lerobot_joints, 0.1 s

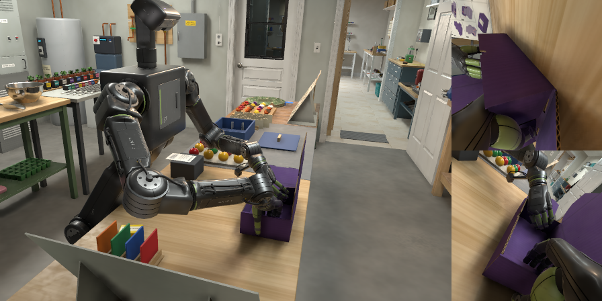R joints 54 44 -71 91 98 -53 -53, 452 -110 41, -1 11 -99, 10 99 11, 51, tips 15 15 124, 21 80 125, 4 82 125, -13 80 121, -27 80 109. L joints 13 33 -37 110 32 -43 -66, 484 110 21, 76 9 -64, -3 99 10, 0, tips 16 -40 125, 21 -53 126, 4 -51 124, -12 -50 120, -27 -49 109. Torso joints 445. Base. Camera 594 -1028 617, -26 90 -34, 96 29 3
{"right_j1.pos": 53.7, "right_j2.pos": 43.9, "right_j3.pos": -70.9, "right_j4.pos": 91.4, "right_j5.pos": 98.3, "right_j6.pos": -53.4, "right_j7.pos": -53.0, "right_grip.pos": 53, "right_thumb_x.pos": 15.0, "right_thumb_y.pos": 15.2, "right_thumb_z.pos": 124.4, "right_index_x.pos": 20.8, "right_index_y.pos": 80.3, "right_index_z.pos": 125.1, "right_middle_x.pos": 4.0, "right_middle_y.pos": 82.1, "right_middle_z.pos": 125.3, "right_ring_x.pos": -12.5, "right_ring_y.pos": 80.1, "right_ring_z.pos": 121.4, "right_little_x.pos": -27.2, "right_little_y.pos": 80.2, "right_little_z.pos": 109.1, "left_j1.pos": 12.7, "left_j2.pos": 32.9, "left_j3.pos": -36.7, "left_j4.pos": 109.9, "left_j5.pos": 32.1, "left_j6.pos": -43.2, "left_j7.pos": -65.7, "left_grip.pos": 0, "left_thumb_x.pos": 15.6, "left_thumb_y.pos": -40.5, "left_thumb_z.pos": 124.5, "left_index_x.pos": 20.6, "left_index_y.pos": -52.9, "left_index_z.pos": 126.1, "left_middle_x.pos": 3.6, "left_middle_y.pos": -51.4, "left_middle_z.pos": 124.4, "left_ring_x.pos": -11.8, "left_ring_y.pos": -50.4, "left_ring_z.pos": 119.8, "left_little_x.pos": -27.0, "left_little_y.pos": -49.3, "left_little_z.pos": 108.6, "t1.pos": 445.0, "forward.pos": 0.0, "left.pos": 0.0, "turn_left.pos": 0.0}

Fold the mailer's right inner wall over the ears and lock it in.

{"right_j1.pos": 54.8, "right_j2.pos": 43.3, "right_j3.pos": -72.8, "right_j4.pos": 91.0, "right_j5.pos": 94.5, "right_j6.pos": -54.4, "right_j7.pos": -50.3, "right_grip.pos": 44, "right_thumb_x.pos": 15.0, "right_thumb_y.pos": 21.8, "right_thumb_z.pos": 123.4, "right_index_x.pos": 20.8, "right_index_y.pos": 76.2, "right_index_z.pos": 125.1, "right_middle_x.pos": 4.0, "right_middle_y.pos": 79.6, "right_middle_z.pos": 125.3, "right_ring_x.pos": -12.5, "right_ring_y.pos": 78.7, "right_ring_z.pos": 121.5, "right_little_x.pos": -27.2, "right_little_y.pos": 78.6, "right_little_z.pos": 109.1, "left_j1.pos": 10.6, "left_j2.pos": 33.0, "left_j3.pos": -37.0, "left_j4.pos": 108.4, "left_j5.pos": 30.1, "left_j6.pos": -38.1, "left_j7.pos": -67.7, "left_grip.pos": 0, "left_thumb_x.pos": 20.3, "left_thumb_y.pos": -75.5, "left_thumb_z.pos": 105.9, "left_index_x.pos": 19.2, "left_index_y.pos": -31.4, "left_index_z.pos": 116.0, "left_middle_x.pos": 4.5, "left_middle_y.pos": -43.9, "left_middle_z.pos": 120.2, "left_ring_x.pos": -12.0, "left_ring_y.pos": -49.7, "left_ring_z.pos": 119.8, "left_little_x.pos": -26.9, "left_little_y.pos": -49.1, "left_little_z.pos": 108.5, "t1.pos": 444.5, "forward.pos": -0.1, "left.pos": -0.1, "turn_left.pos": 0.0}
